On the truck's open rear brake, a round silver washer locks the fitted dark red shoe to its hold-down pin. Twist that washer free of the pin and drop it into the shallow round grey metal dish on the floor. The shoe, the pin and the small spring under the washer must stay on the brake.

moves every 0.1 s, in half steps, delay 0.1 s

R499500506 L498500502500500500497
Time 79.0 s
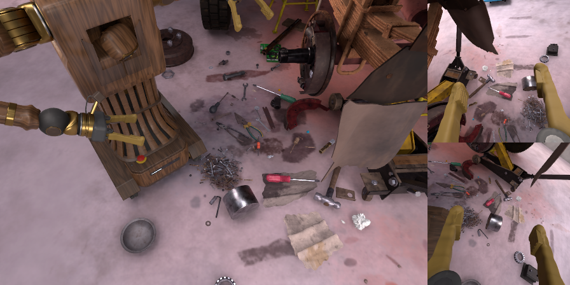C552 R441650381584547527539483409100e334578358 L528605446544556429414504450100e513609552

L502502502503500497500
L508512498509500494492
L514522497516500488500
L519532494523502483493
L525542495530502477500
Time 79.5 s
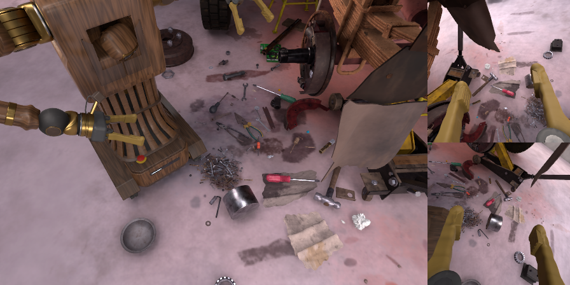C552 R441650381584547527539483409100e334577358 L530608445546558433414512451085e514607551

L530550496535502474493
L531556500539502471500
L531558503541502471493
L533560509541502471500
L534560513541500471492
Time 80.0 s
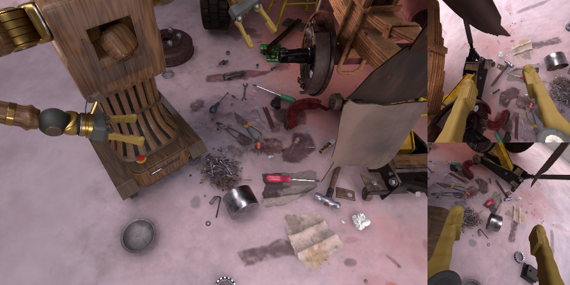C552 R441650381584547527539483409100e334577358 L537620445558564451419543460068e518599547

L532560518541500471500
L531558520541502471493
L531558522541502471500
L532560526541502471493
L533560530541502471500
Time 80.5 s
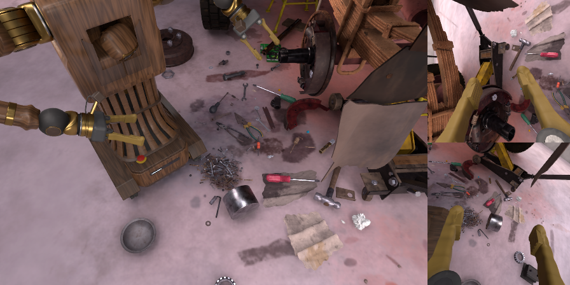C552 R441650381584547527539483409100e334577358 L543631448570563466429565474048e521595542

L531558532540502469493
L532558534540502469500
L530556536541502471493
L531556540541500471500
L531556540541500471500
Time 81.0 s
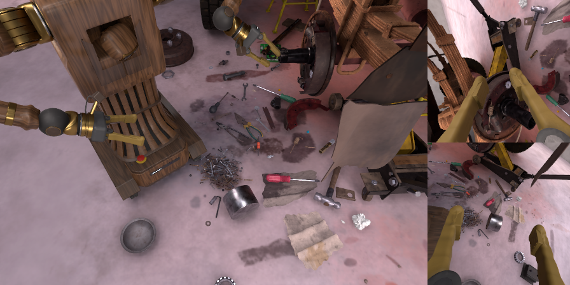C552 R441650381584547527539483409100e334577358 L550643454582555483444583496034e524593536

L532556542541502471500
L534554542543502470500
L534554544543502470500
L534552544543502470500
L532552546541502471500
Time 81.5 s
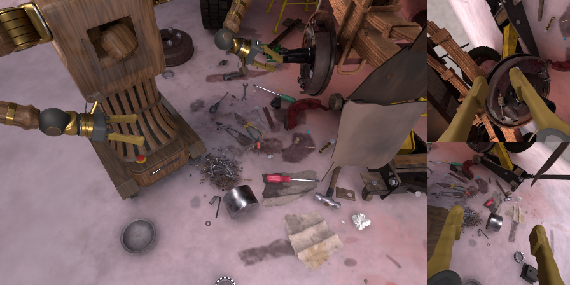C552 R441650381584547527539483409100e334577358 L557656463592538497464590525034e527592526

L534550546541502471500
L534548546541502471500
L536546545541502471500
L536544543541502471500
L536544543540502469500
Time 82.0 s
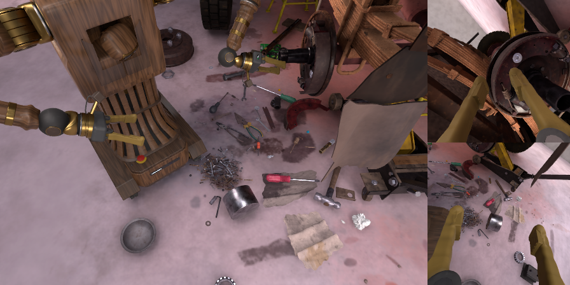C552 R441650381584547527539483409100e334577358 L564665471598520503481586548034e530595514

L535540540539500471500
L532536536535500474500
L529530531530500479500
L524524526525500482500
L516516517518500488500
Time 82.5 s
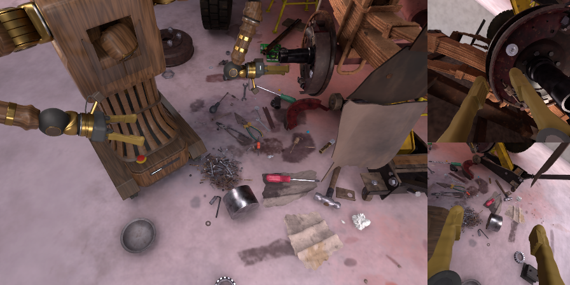C552 R441650381584547527539483409100e334577358 L571672478600502505495574567034e531602503

L508508510
hold
L501498504502500500500
hold
hold
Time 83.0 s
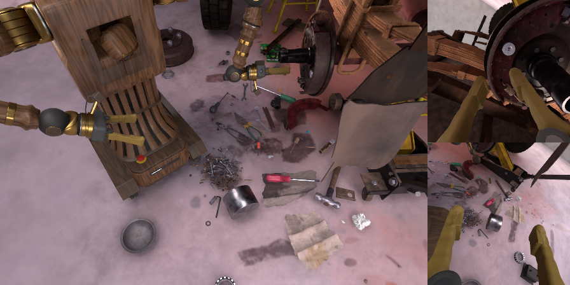C552 R441650381584547527539483409100e334577358 L572674479600499505497571571034e530604502

hold
hold
L498496502
hold
hold
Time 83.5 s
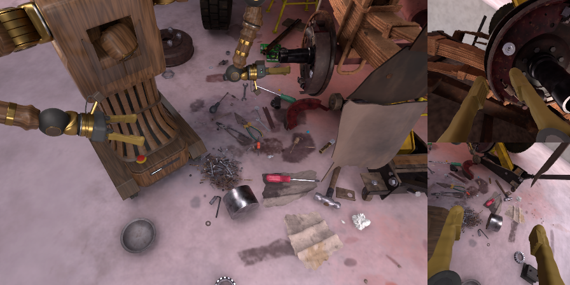C552 R441650381584547527539483409100e334577358 L572673479600499505497571571034e531604502

hold
L516506507500500500504
L535516513
L561528518
L578532520
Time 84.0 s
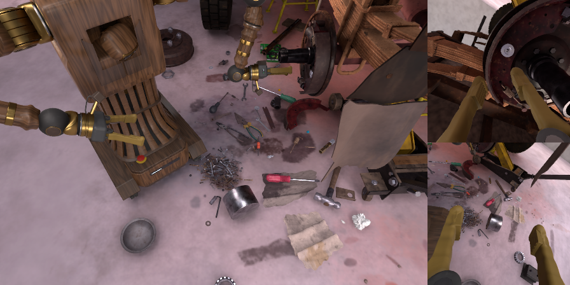C552 R441650381584547527539483409100e334577358 L576676480600499505497571571038e530605502

L582528519
L577524516
L564514513
L549508508
L529500504
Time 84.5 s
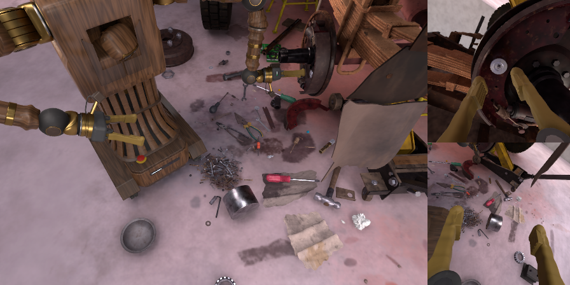C552 R441650381584547527539483409100e334577358 L592680483600499505498571571038e530608502

hold
hold
L500498502
hold
hold
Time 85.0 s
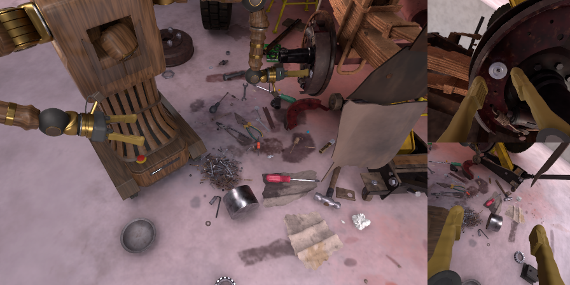C552 R441650381584547527539483409100e334577358 L593681483600499505497571571038e530608502

L509498502500500498500
L521498502
L529498502
L531496502
L529496502
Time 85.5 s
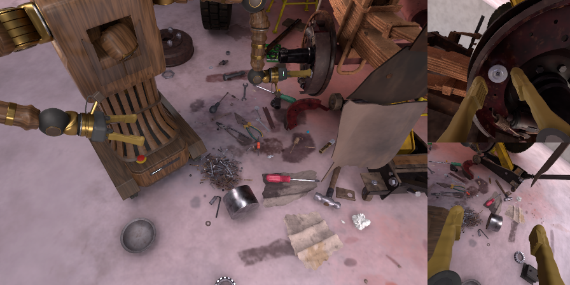C552 R441650381584547527539483409100e334577358 L597681483600498505498571571038e530609501

L525496503
L519498502
L519498502
L512496499
hold
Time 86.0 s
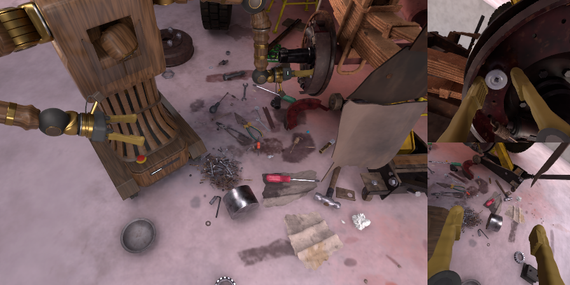C552 R441650381584547527539483409100e334577358 L600681484600498505498571571038e530609501

hold
L500496498500500500462
hold
hold
hold
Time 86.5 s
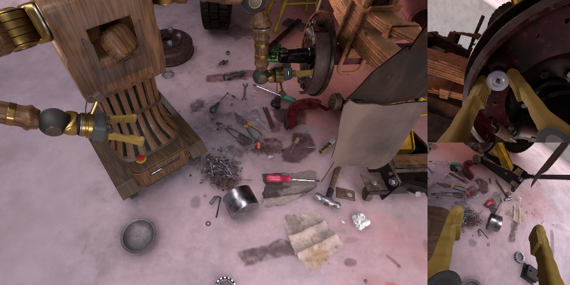C552 R441650381584547527539483409100e334577358 L601680483600498505498571571027e530609501

hold
hold
hold
hold
L480498504
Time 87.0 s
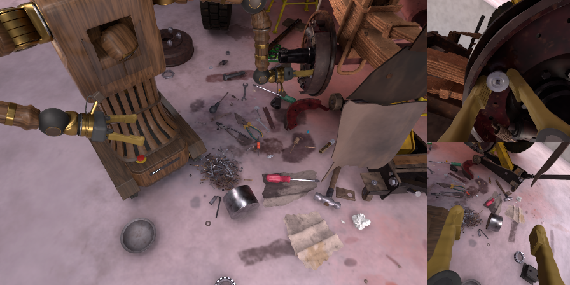C552 R441650381584547527539483409100e334577358 L601680483600498505498571571026e530609501

L470498504498500500500
L468500505484500501500
L468502503469500500500
L468504503457502501500
L467504501453502500500
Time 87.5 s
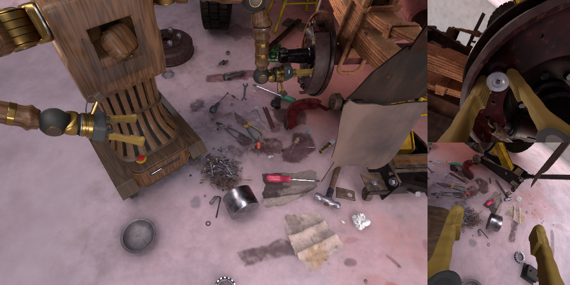C552 R441650381584547527539483409100e334577358 L601680484600498506498579561026e530609503

L467504501451502498500
L469504500449502499500
L469504500449504499500
L469504500449504499500
L469504500449504499500
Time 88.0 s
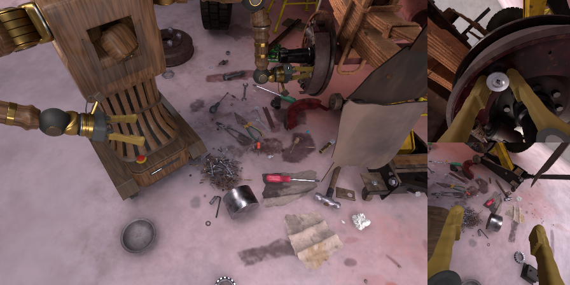C552 R441650381584547527539483409100e334577358 L601680484600498506500595531026e530610506

L469504500449502499500
L469504500449502499500
L471504500448502497500
L473504500448502497500
L476504501448502497500
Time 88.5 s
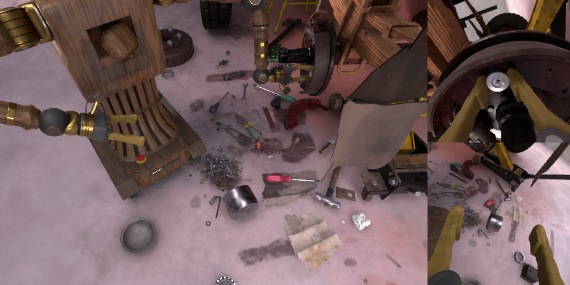C552 R441650381584547527539483409100e334577358 L601681484600498506502600496026e529612509

L478504501448504497500
L480504500451504498500
L482502500451502498500
L484502499449502499500
L486502501448502497500
